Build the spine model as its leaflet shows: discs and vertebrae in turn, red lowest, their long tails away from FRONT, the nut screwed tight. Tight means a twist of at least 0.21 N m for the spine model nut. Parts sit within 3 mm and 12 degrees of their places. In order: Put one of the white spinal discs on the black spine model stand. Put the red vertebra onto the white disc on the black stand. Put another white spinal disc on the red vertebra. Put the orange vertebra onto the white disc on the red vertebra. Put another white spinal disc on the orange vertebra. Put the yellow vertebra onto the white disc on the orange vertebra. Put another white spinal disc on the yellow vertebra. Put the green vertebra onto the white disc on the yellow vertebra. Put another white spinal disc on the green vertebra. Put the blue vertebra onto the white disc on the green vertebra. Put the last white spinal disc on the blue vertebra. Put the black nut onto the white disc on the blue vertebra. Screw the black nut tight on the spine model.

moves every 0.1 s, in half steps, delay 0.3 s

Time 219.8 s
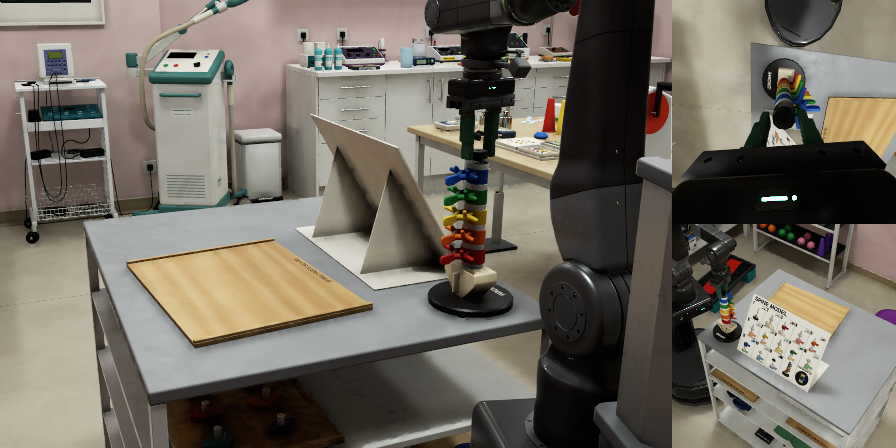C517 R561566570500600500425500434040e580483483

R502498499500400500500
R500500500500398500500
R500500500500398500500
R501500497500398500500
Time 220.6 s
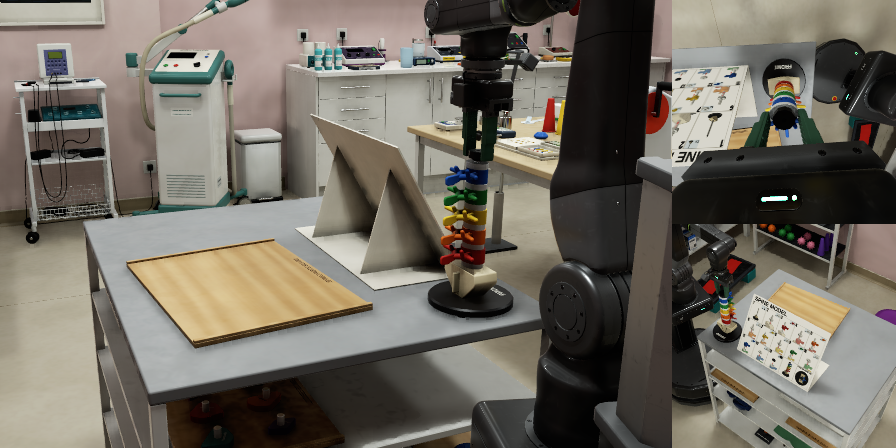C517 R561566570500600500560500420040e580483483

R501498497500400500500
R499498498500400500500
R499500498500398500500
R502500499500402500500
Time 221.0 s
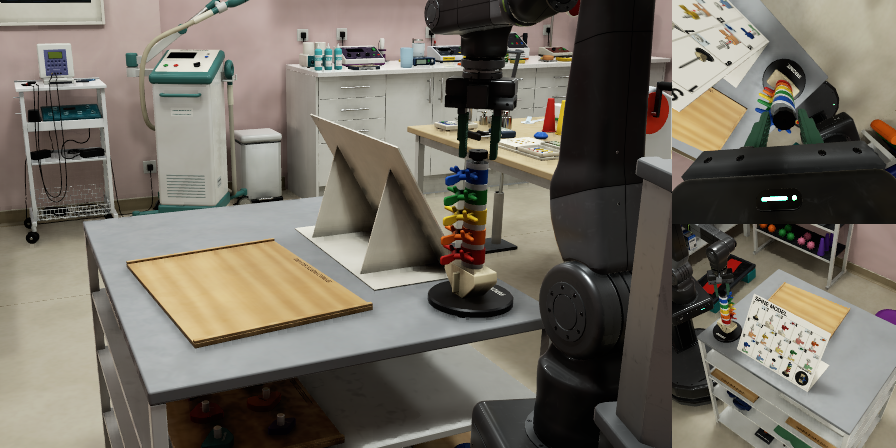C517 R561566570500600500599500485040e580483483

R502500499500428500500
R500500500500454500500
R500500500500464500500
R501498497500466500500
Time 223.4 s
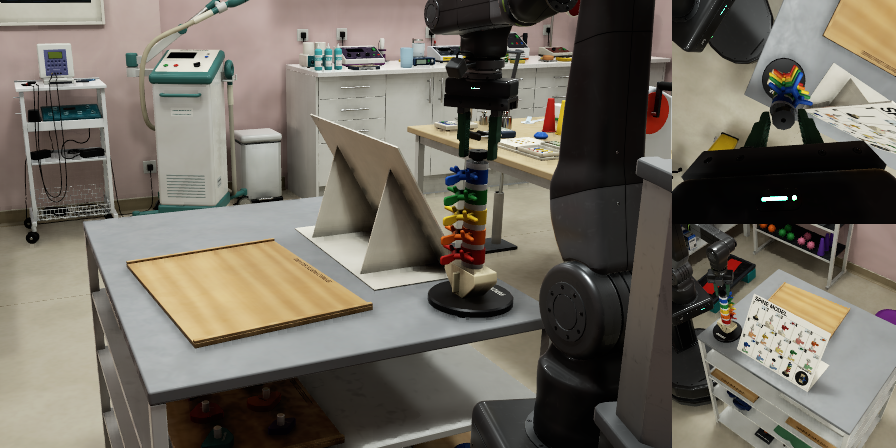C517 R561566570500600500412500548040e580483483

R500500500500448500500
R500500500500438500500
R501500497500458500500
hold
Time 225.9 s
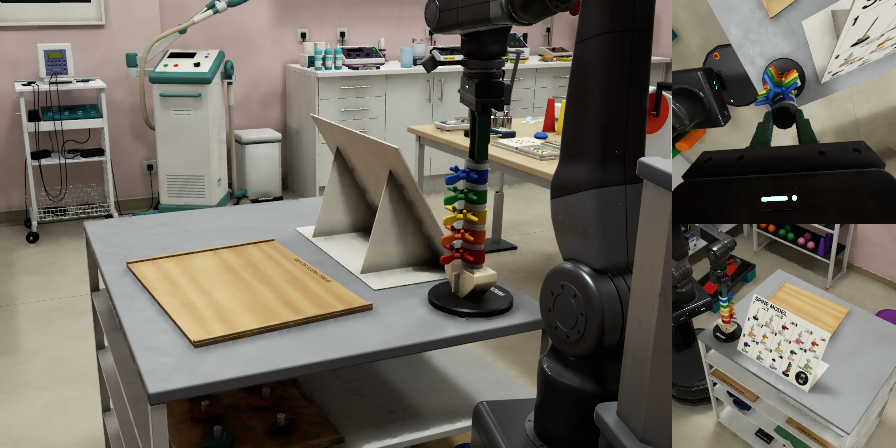C517 R561566570500600500512500599030e580483483

R500500500500602500500
R500500500500602500500
R500500500500596500500
R500500500500572500500
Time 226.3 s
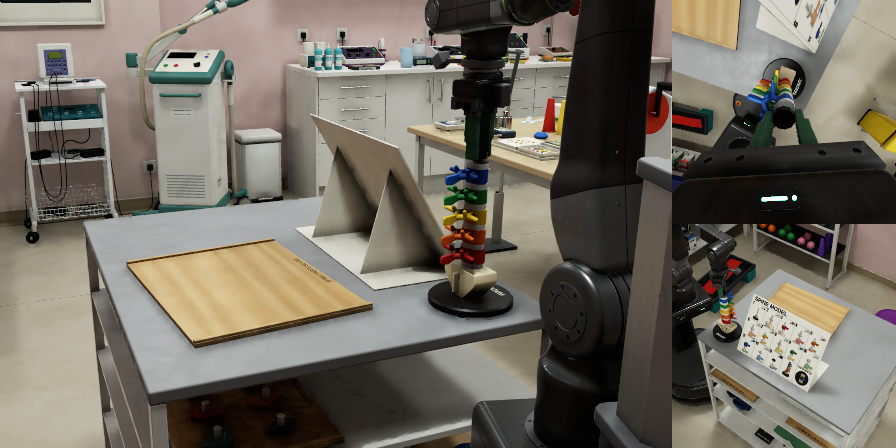C517 R561566570500600500579500562030e580483483

R500500500500548500500
R500500500500536500500
R500500500500534500500
R500500500500534500500
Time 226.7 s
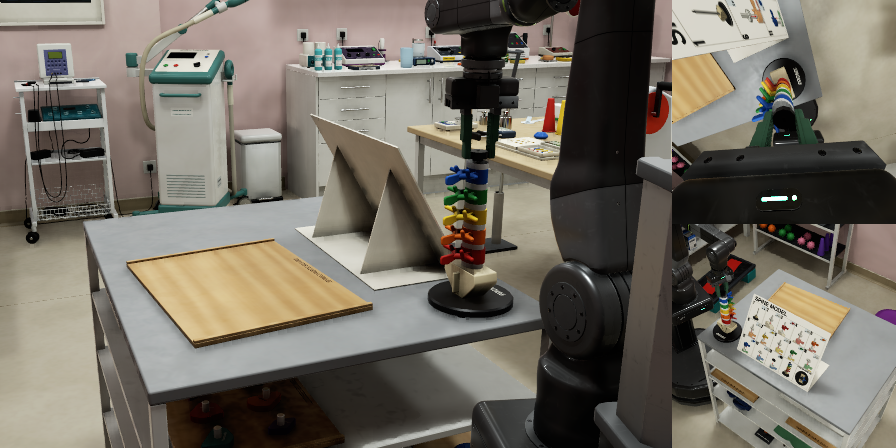C517 R561566570500600500600500504030e580483483

R500500500500538500500
R500500500500562500500
R500500500502588499500
R500500500502600499500
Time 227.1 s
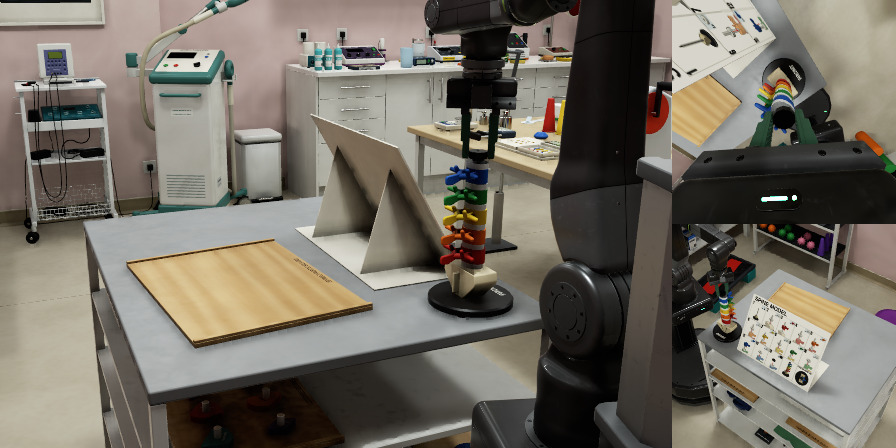C517 R561566570500600500597500477030e580483483

R500498500500602500500
R500498500500602500500
R500498500500602500500
R502498499500602500500
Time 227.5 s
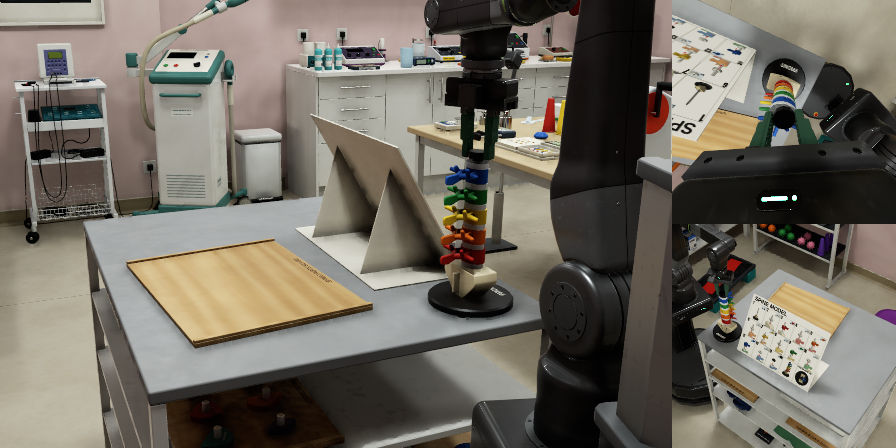C517 R561566570500600500562500421030e580483483

R502498499500602500500
R502498499500602500500
R502498499502600499500
R502498499502590499500
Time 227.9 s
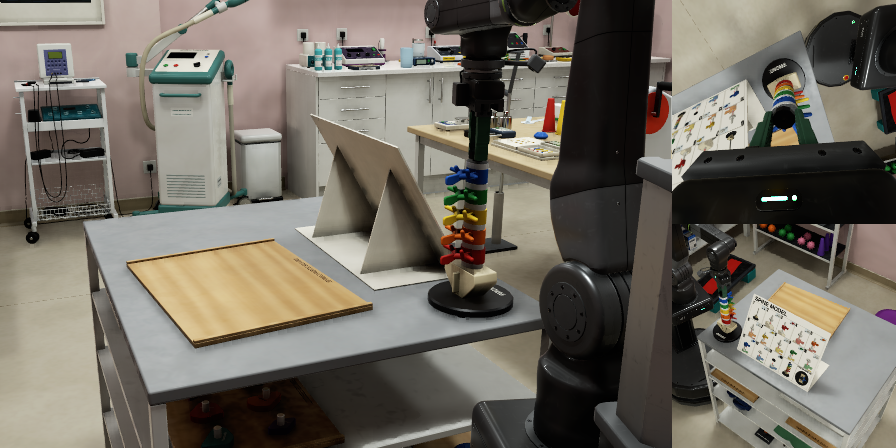C517 R561566570500600500488500401030e580483483

R502498499502576499515
R502498499502544499510
R500498500502514499500
hold
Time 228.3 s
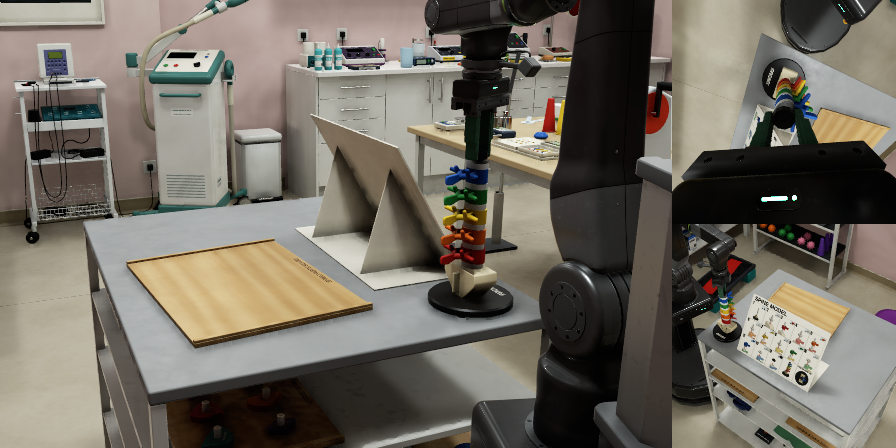C517 R561566570500600500426500433030e580483483

R501500497
R501500497500500500500
hold
hold
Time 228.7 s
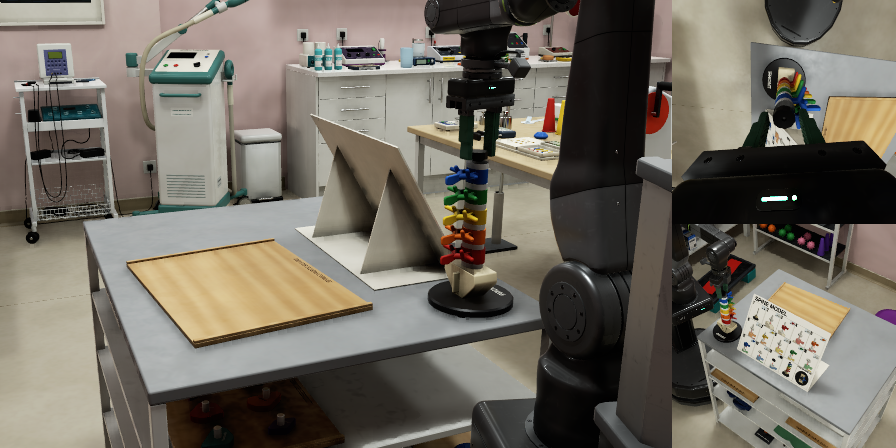C517 R561566570500600500418500443040e580483483

R501500497500484500500
R501500497500466500500
R501498497500446500500
R501498497500426500500
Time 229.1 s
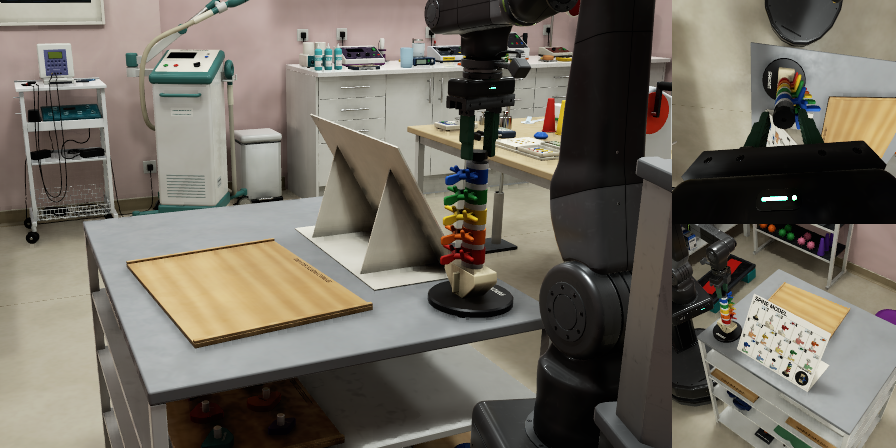C517 R561566570500600500421500439040e580483483

R499500498500410500500
R500500500500400500500
R500500500500396500500
R502500499500394500500
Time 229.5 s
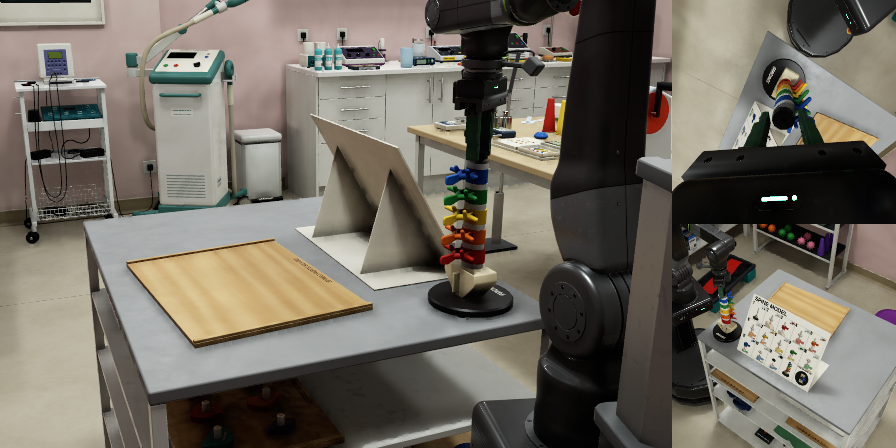C517 R561566570500600500463500407040e580483483

R501500497500394500500
R501498497500398500500
R500498500500424500500
R500500500500450500500
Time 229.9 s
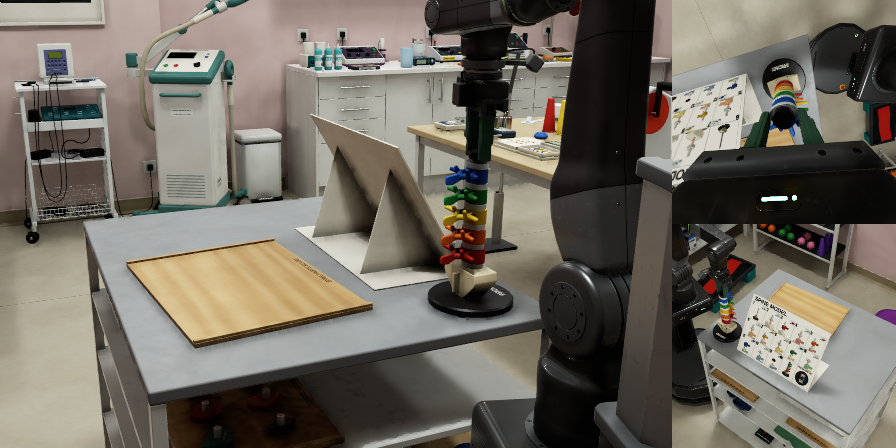C517 R561566570500600500542500409040e580483483

R502500499500462500500
R501498497500466500500
R499498498500466500500
R500500500500460500500
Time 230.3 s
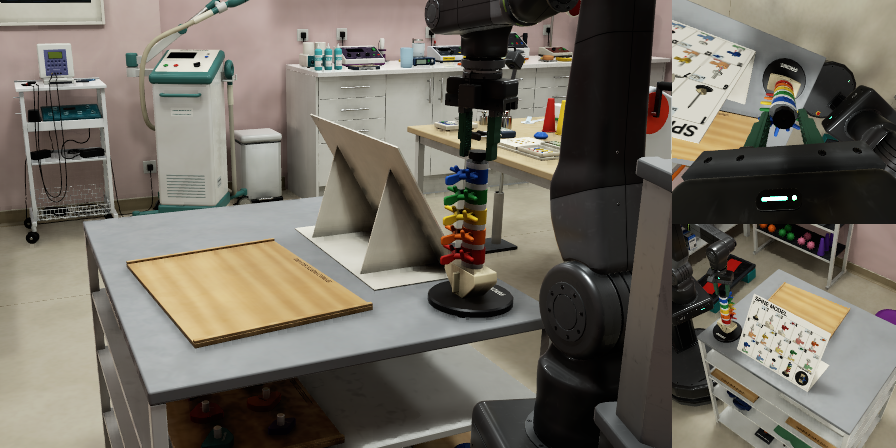C517 R561566570500600500578500438040e580483483

R502500499500436500500
R502500499500408500500
R499498498500396500500
R499498498500400500500
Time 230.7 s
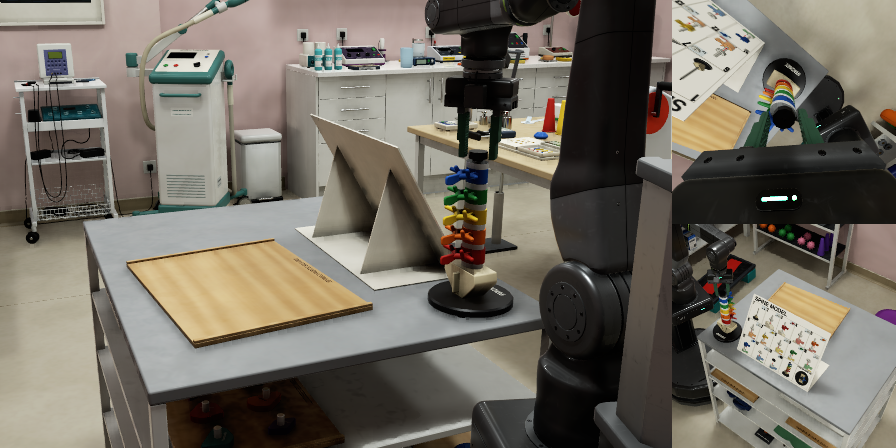C517 R561566570500600500595500470040e580483483

R502500499500424500500
R502500499500450500500
R500500500500462500500
R499498498502466499500
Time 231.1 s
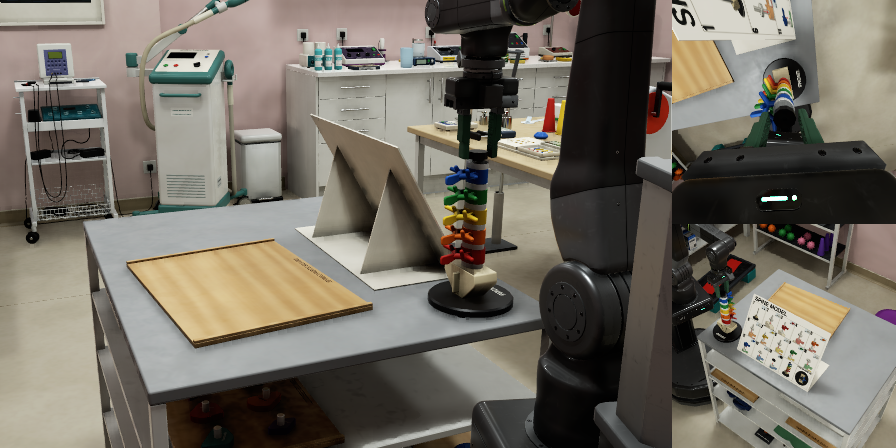C517 R561566570500600500592500539040e580483483

R501498497502466499500
R501500497500460500500
R500500500500436500500
R500500500500414500500
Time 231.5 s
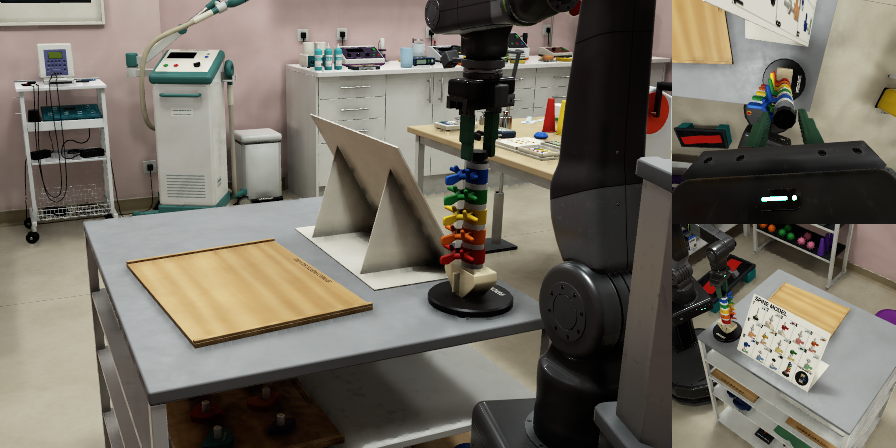C517 R561566570500600500577500563040e580483482

R502500499500426500500
R502500499500450500500
R500498500500462500500
R499498498500466500500
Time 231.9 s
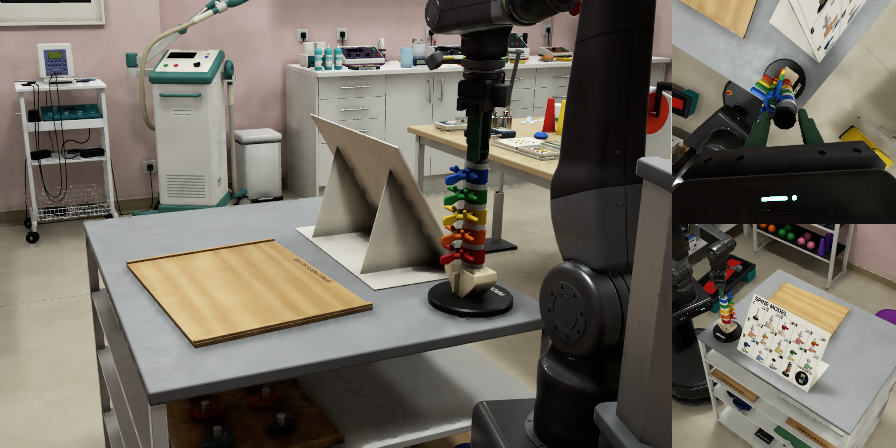C517 R561566570500600500534500594040e580483483

R501500497500466500500
R502500499500460500500
R500498500502436499500
R500498500502408499500
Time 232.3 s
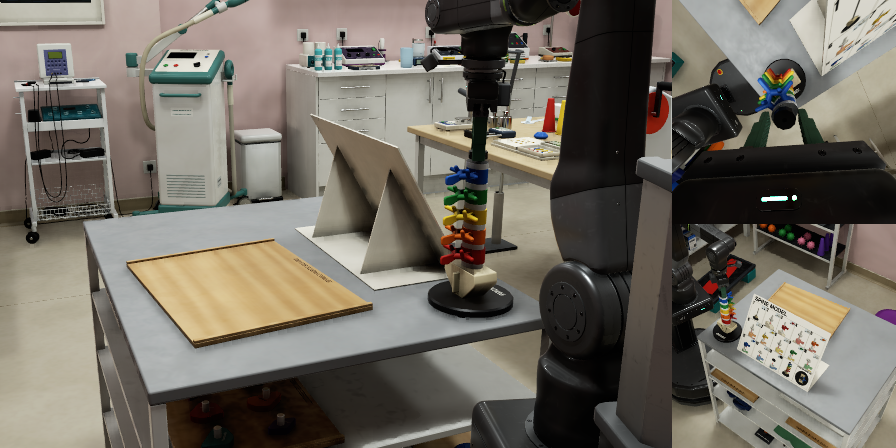C517 R561566570500600500507500600040e580483483

R501500497500396500500
R501500497500400500500
R502500499500424500500
R500498500500450500500
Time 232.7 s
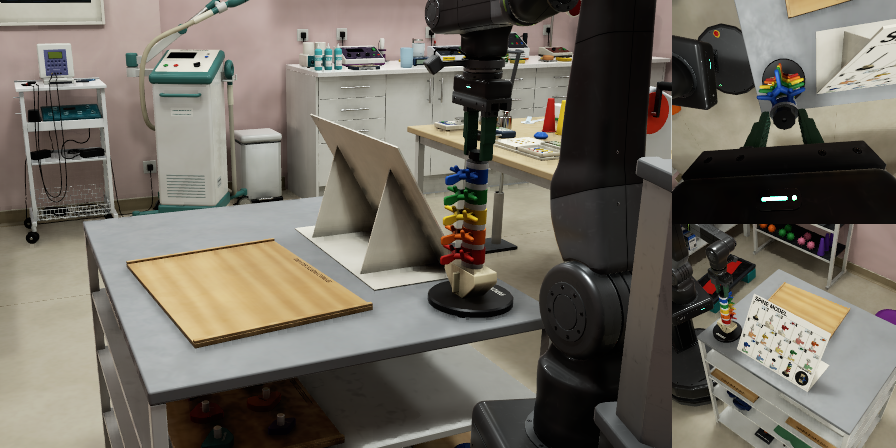C517 R561566570500600500446500584040e580483483

R500500500500464500500
R499500498500466500500
R501500497500466500500
R502498499500462500500
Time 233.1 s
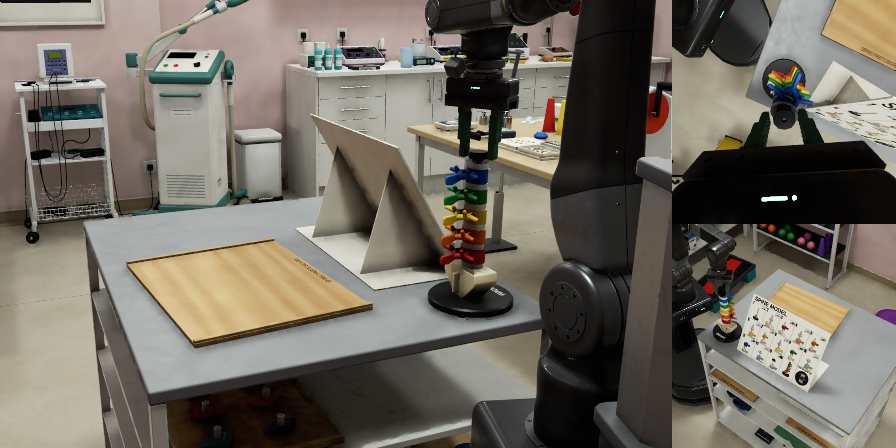C517 R561566570500600500415500552040e580483483

R502498499500446500500
R500500500502436499500
R500500500502456499500
R501498497500484500500
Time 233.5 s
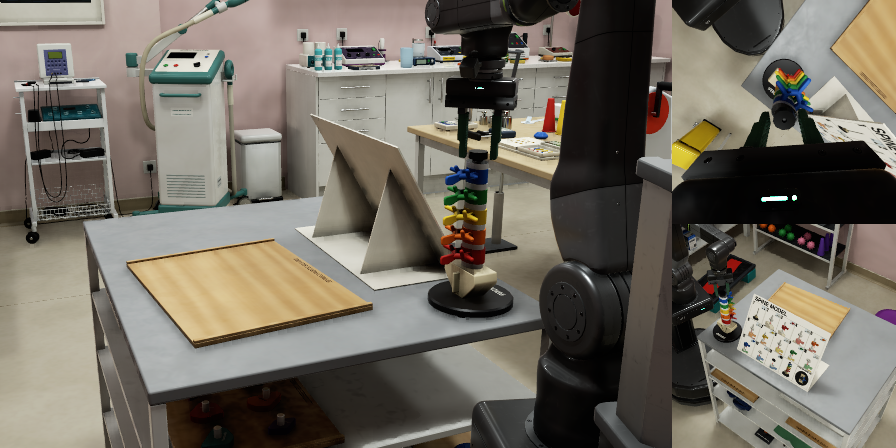C517 R561566570500600500402500521040e580483483

hold
R500500500500500500460
R500500500
hold
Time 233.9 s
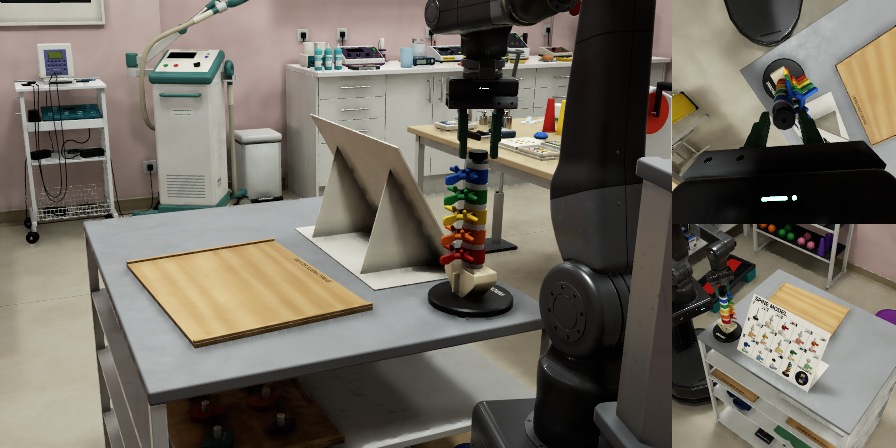C517 R561566570500600500400500501040e580483482

hold
hold
hold
R499500498500502500500
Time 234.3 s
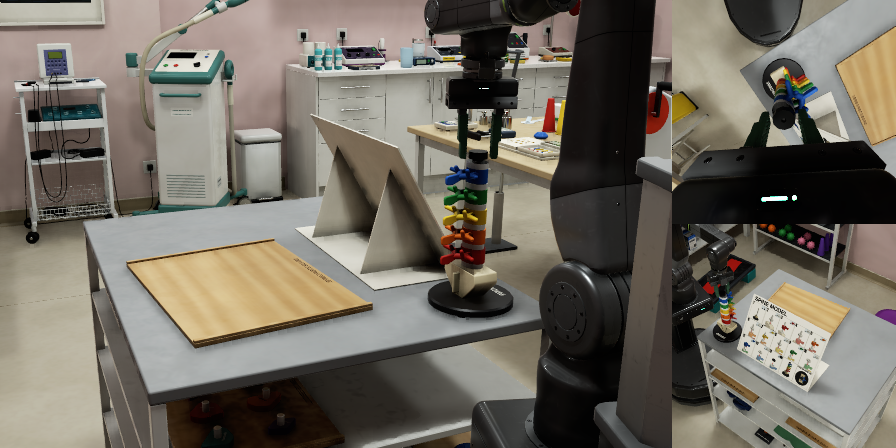C517 R561566570500600500400500501031e580483483

R499500498500512500500
R499500498500522500500
R501500497500528500500
R501500497500528500500
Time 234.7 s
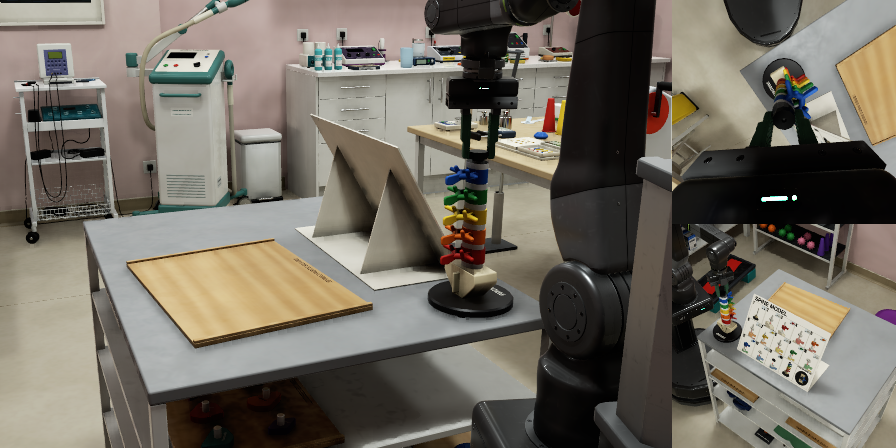C517 R561566570500600500400500505030e580483483

R501500497500526500500
R501500497500532500500
R501500497500562500500
R501500497501588502500
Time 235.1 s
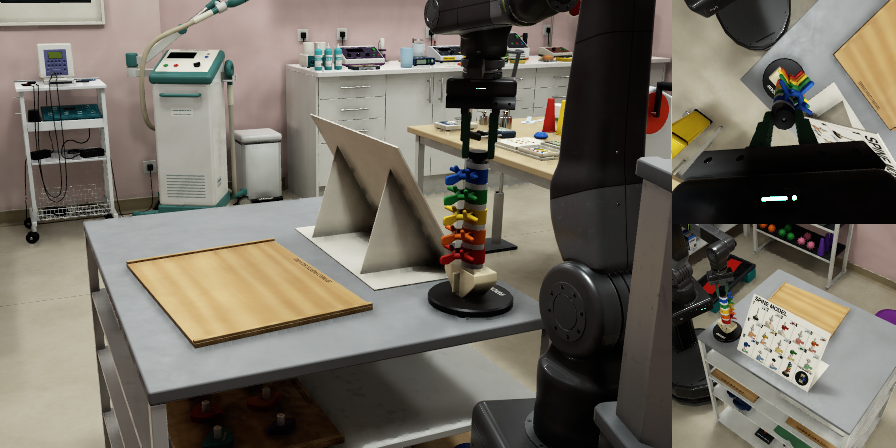C517 R561566570500600500403500526030e580483483

R501500497501576502500
R501500497500552500500
R502500499500540500500
R501500497501536502500
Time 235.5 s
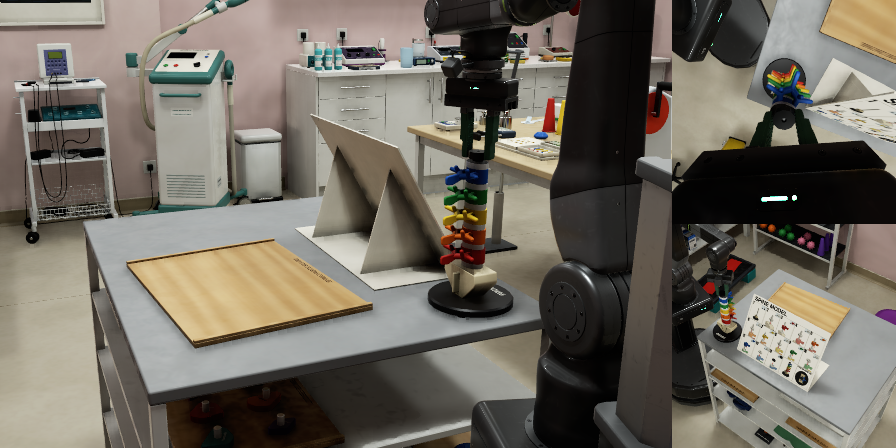C517 R561566570500600500429500571030e580483483

R501498497501536502500
R501500497500542500500
R501500497500566500500
R501498497500594500500
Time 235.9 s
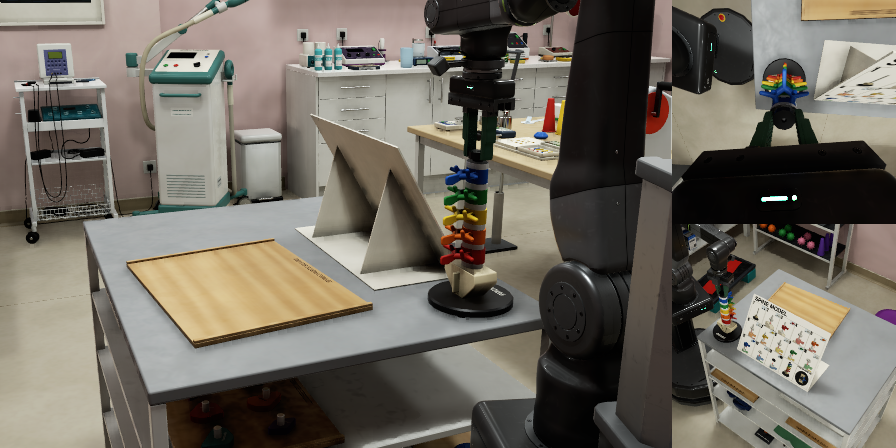C517 R561566570500600500453500588030e580483483

R501498497500608500500
R501498497500610500500
R501498497500608500500
R501498497500604500500
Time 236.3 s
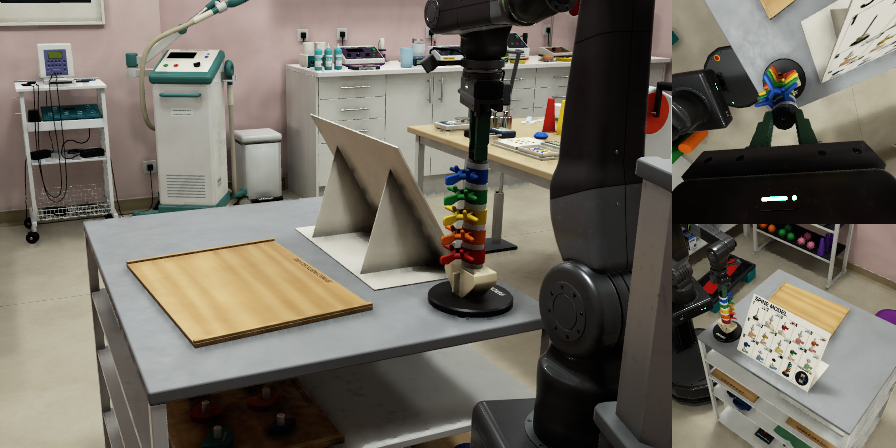C517 R561566570500600500516500599030e580483483

R501498497500580500500
R501498497500552500500
R501498497500538500500
R501498497500536500500
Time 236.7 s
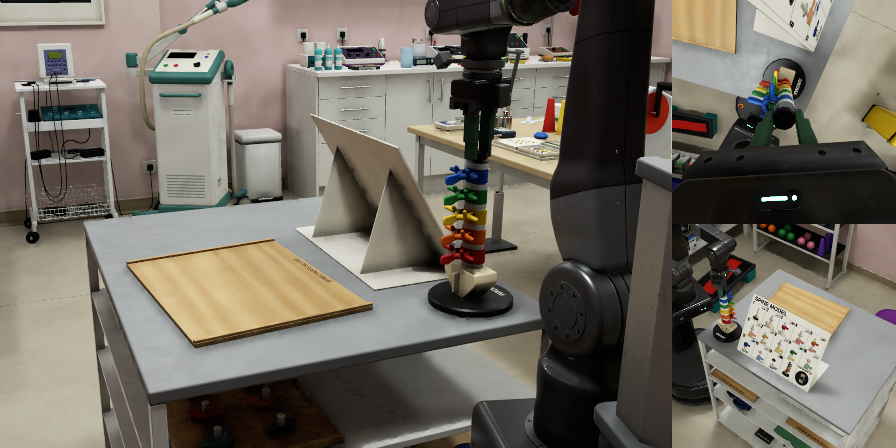C517 R561566570500600500578500563030e580483483

R500498496500536500500
R500498496500536500500
R500498496500536500500
R501498497500536500500
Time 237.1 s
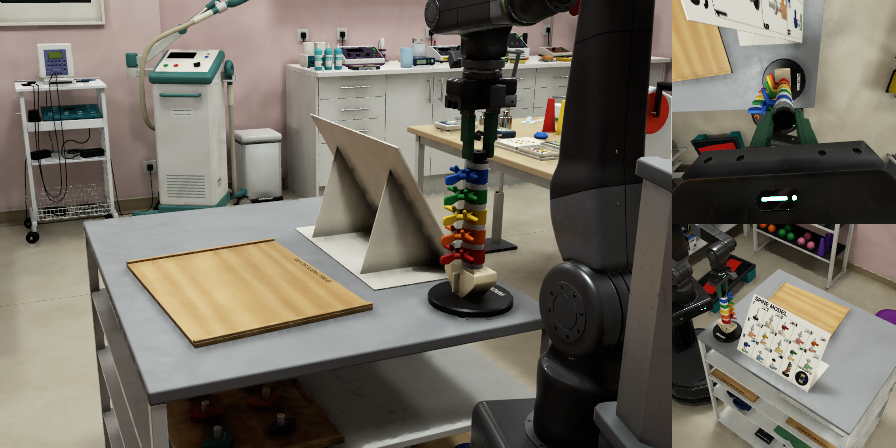C517 R561566570500600500593500538030e580483483

R501498497500536500500
R500498496500536500500
R500498496500536500500
R500498496500542500500
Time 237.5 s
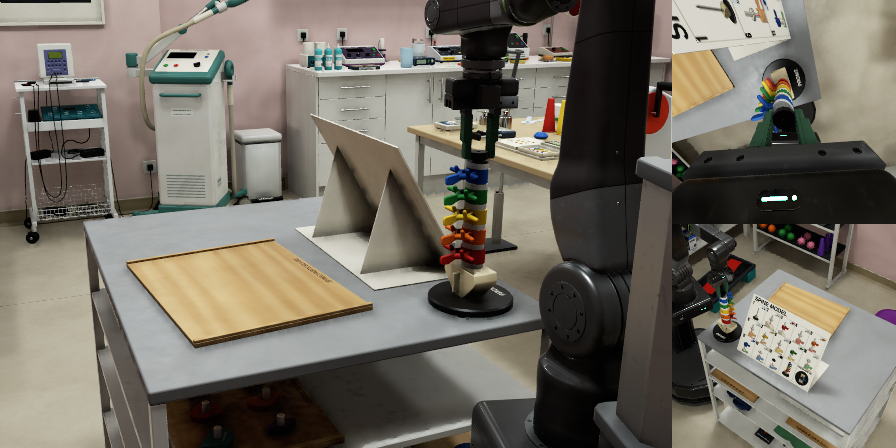C517 R561566570500600500599500511030e580483483

R501498497500568500500
R501498497500588500500
R500498496500574500500
R500498496501550502500
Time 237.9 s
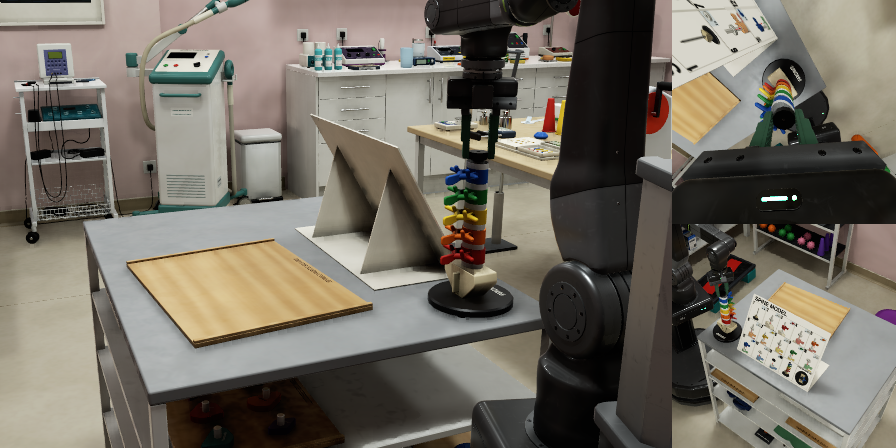C517 R561566570500600500596500473030e580483483

R499498496501540502500
R499498498500538500500
R499498498500536500500
R499498496501540502500
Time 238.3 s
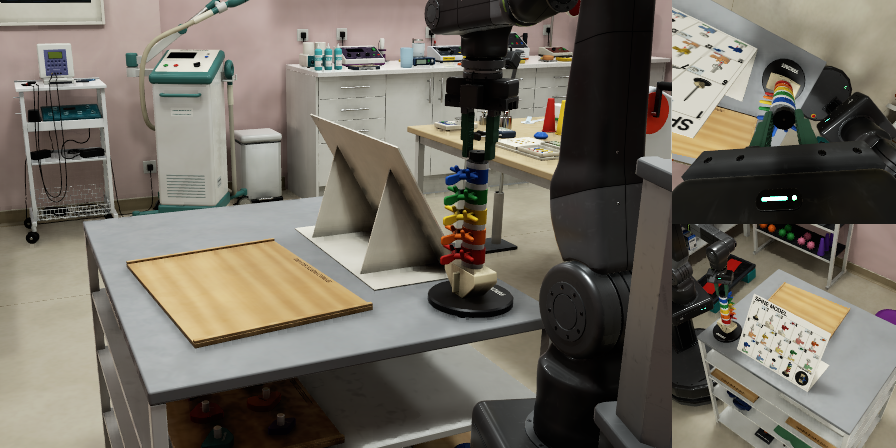C517 R561566570500600500575500433030e580483483

R499498496501566502500
R499498498503594501500
R499498498502608499500
R499498498502604499500
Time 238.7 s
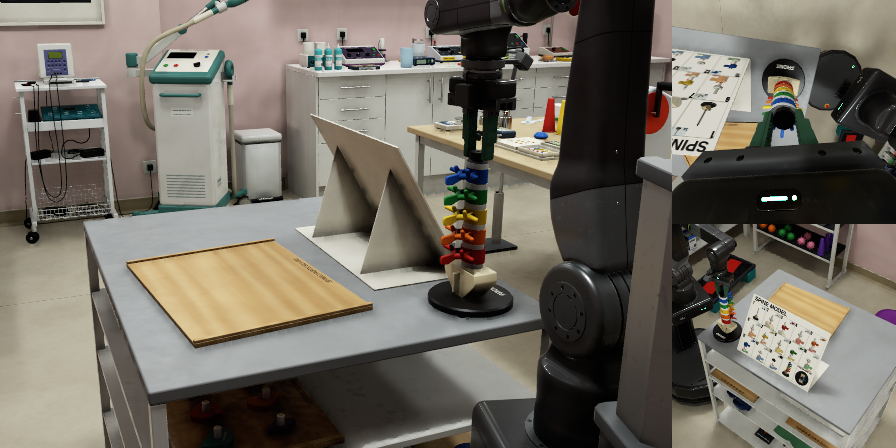C517 R561566570500600499545499410030e580483483

R499498498503578501500
R499498498503552501500
R499498498502538499500
R499498498502536499500
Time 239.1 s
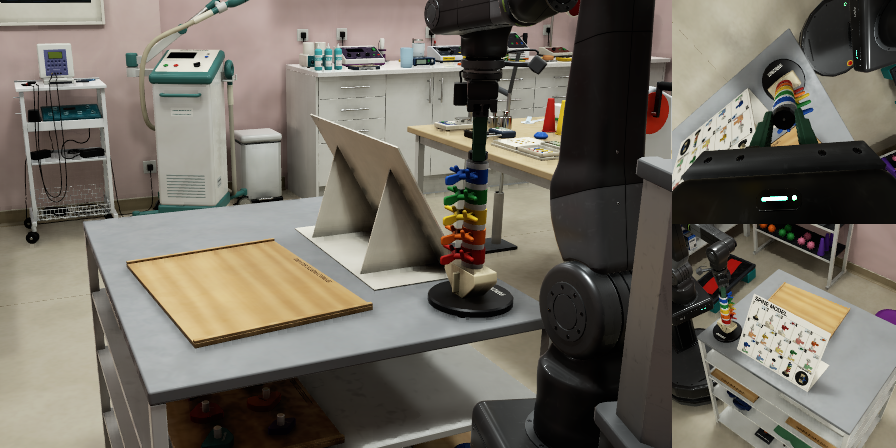C517 R561566570500600499474499403030e580483483

R499498498502536499500
R499498498500540500500
R499498498500556500500
R499498498502566499514
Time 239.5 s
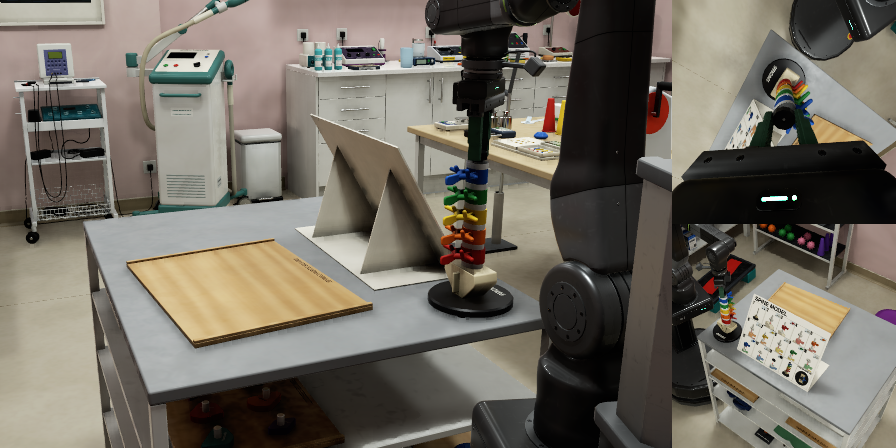C517 R561566570500600500447500415030e580483483

R499498498502544499510
hold
R499498498500502500500
hold
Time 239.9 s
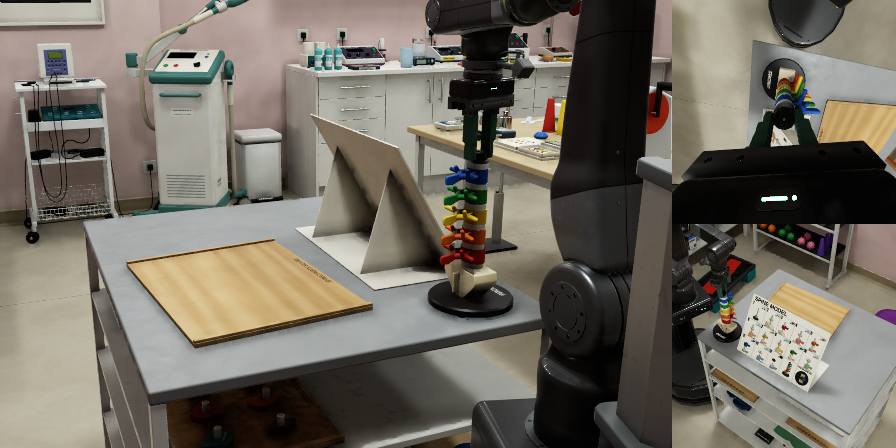C517 R561566570500600500419500442030e580483483

hold
hold
hold
R502498499500468500500
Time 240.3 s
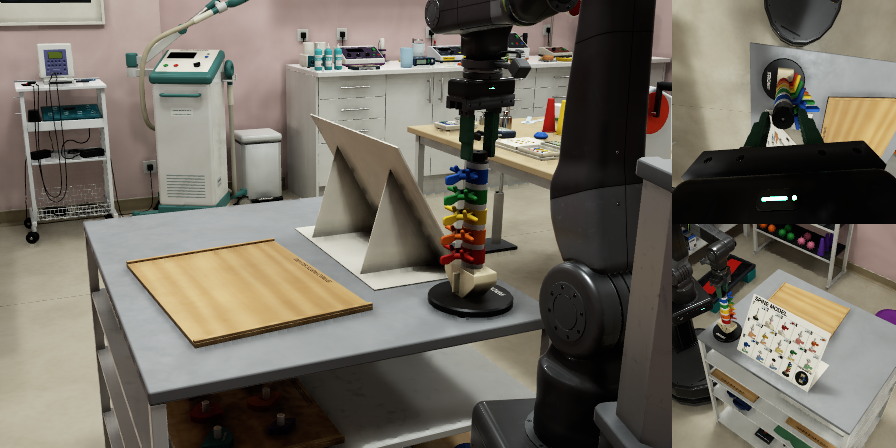C517 R561566570500600500418500443040e580483483

R502498499500434500500
R502500499500414500500
R500500500500404500500
R499500498500398500500
R499500498500398500500
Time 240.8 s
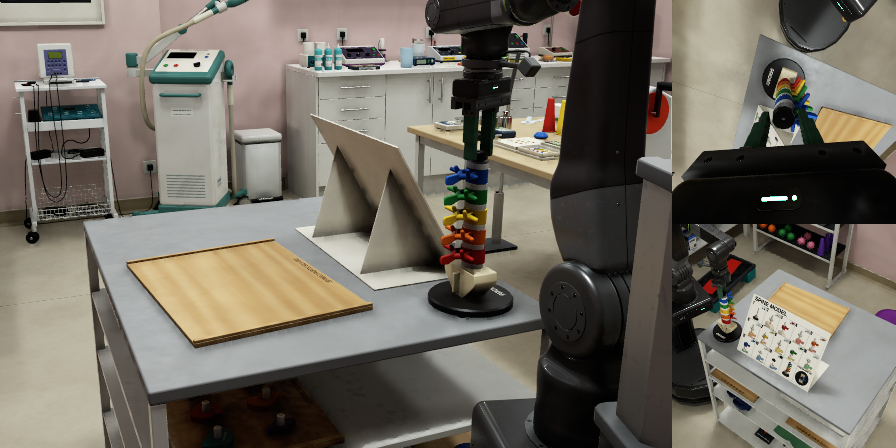C517 R561566570500600500449500414040e580483483

R502498499500398500500
R502498499500398500500
R502500499500400500500
R499500498500400500500
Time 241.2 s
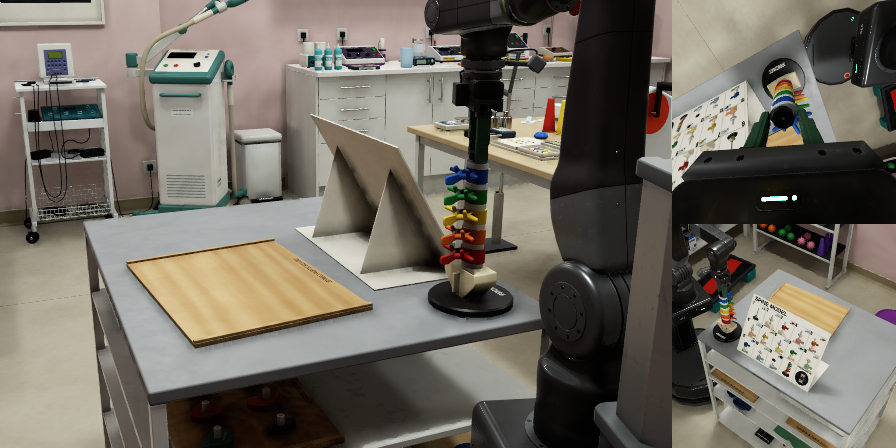C517 R561566570500600500524500403040e580483483

R499500498500398500500
R502498499500398500500
R502498499500398500500
R500500500500398500500
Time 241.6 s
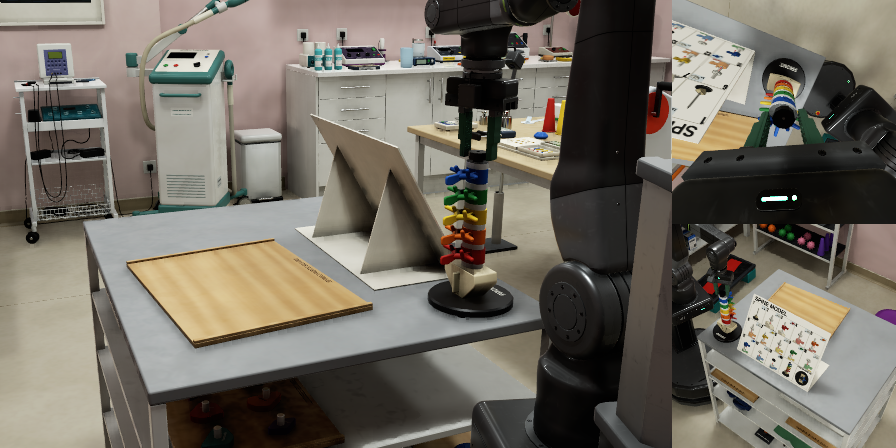C517 R561566570500600500585500448040e580483483

R499500498500398500500
R501500497500404500500
R502498499500428500500
R500498500500454500500
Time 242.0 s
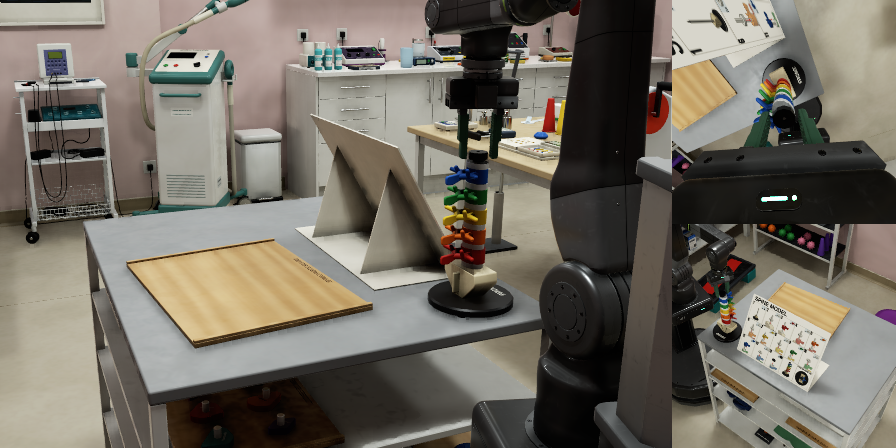C517 R561566570500600500597500524040e580483483

R500500500500464500500
R501500497500466500500
R501500497500468500500
R500498500500462500500
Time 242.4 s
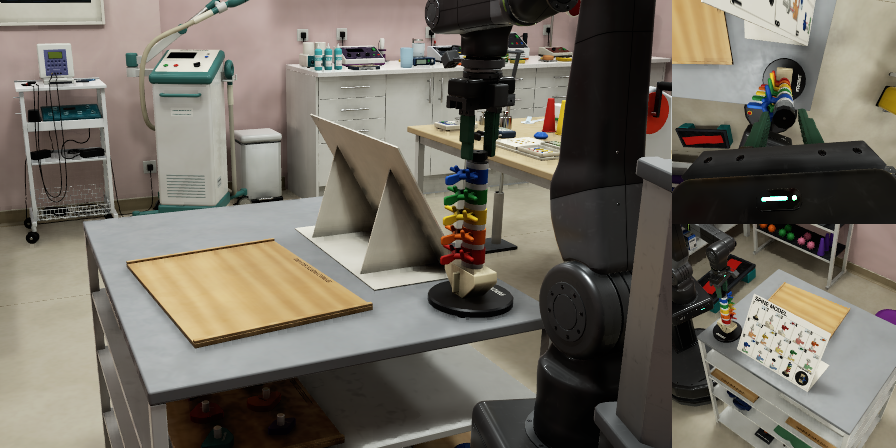C517 R561566570500600500578500562040e580483483

R500500500500438500500
R502500499500418500500
R501500497502430499500
R499498498502454499500
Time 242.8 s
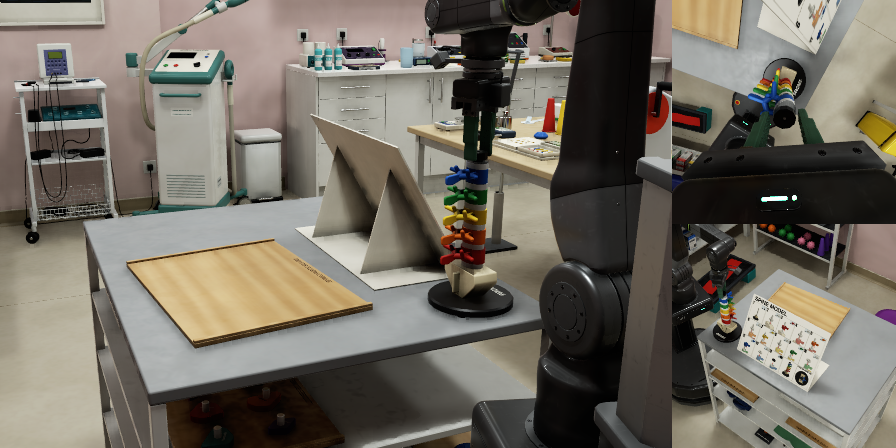C517 R561566570500600500552500586040e580483483

R499498498500464500500
R502500499500466500500
R502500499500468500500
R502498499500468500500
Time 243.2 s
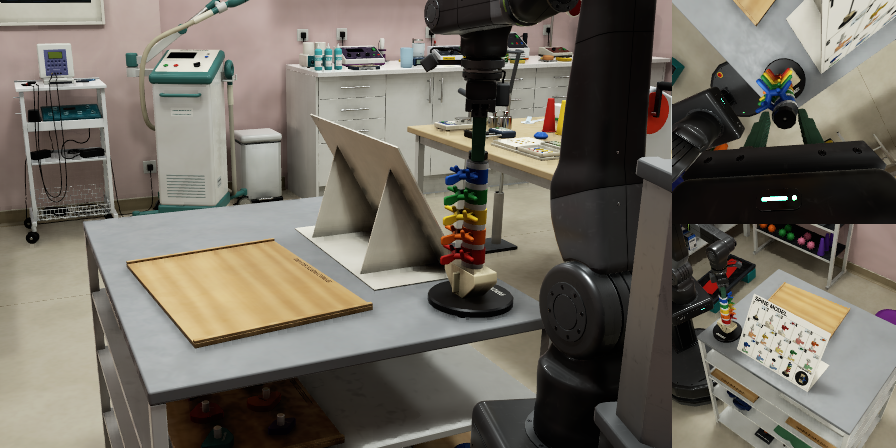C517 R561566570500600500512500599040e580483483

R500498500500466500500
R500500500500466500500
R499500498500468500500
R501500497500468500500
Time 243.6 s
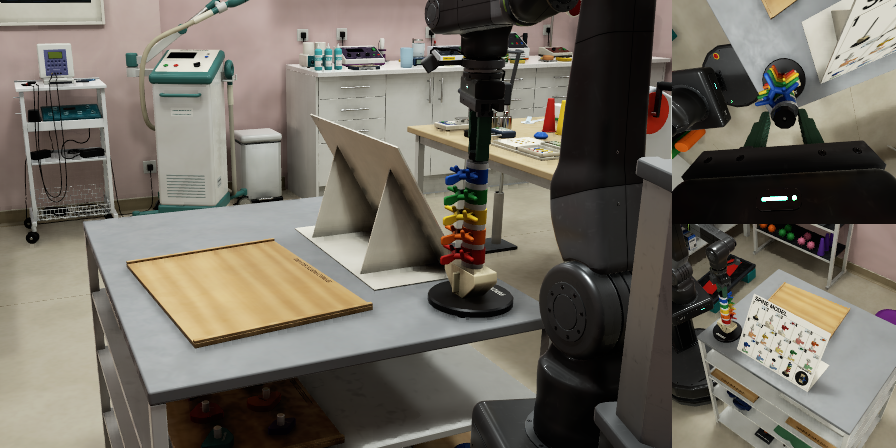C517 R561566570500600500486500599040e580483483

R502500499500466500500
R502498499500462500500
R500498500500438500500
R499500498500416500500
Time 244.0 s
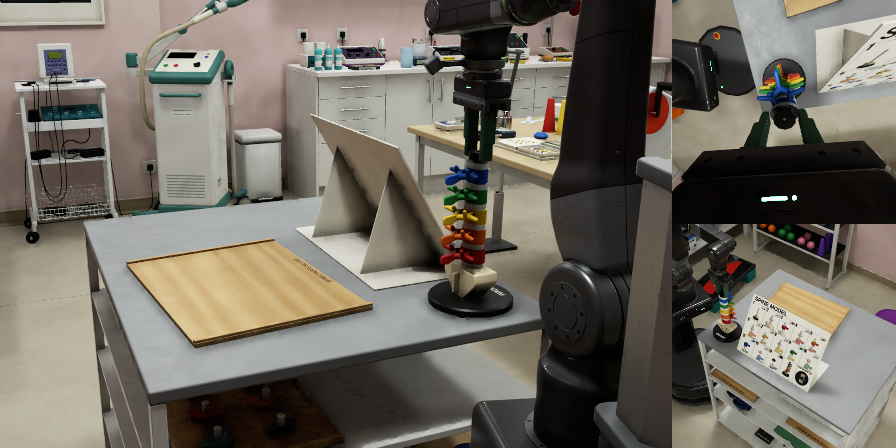C517 R561566570500600500461500592040e580483483

R499500498500430500500
R502498499500454500500
R502498499500464500500
R502500499500466500500
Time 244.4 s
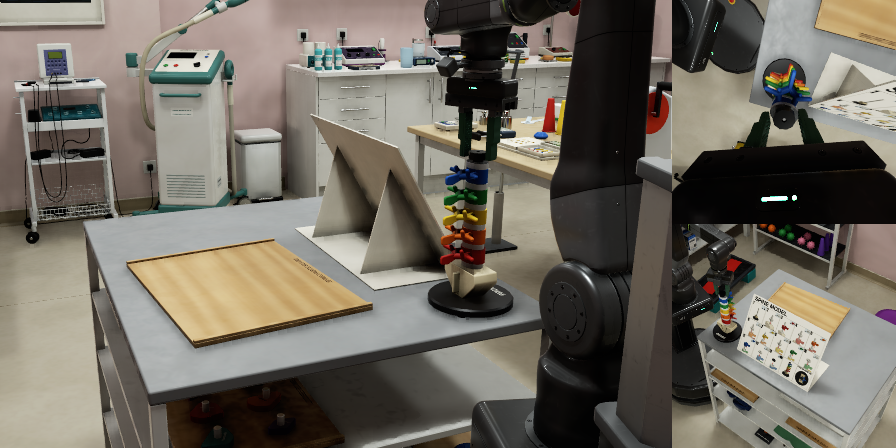C517 R561566570500600500421500561040e580483483

R499500498500468500500
R499500498500464500500
R500500500500448500500
R502500499500438500500
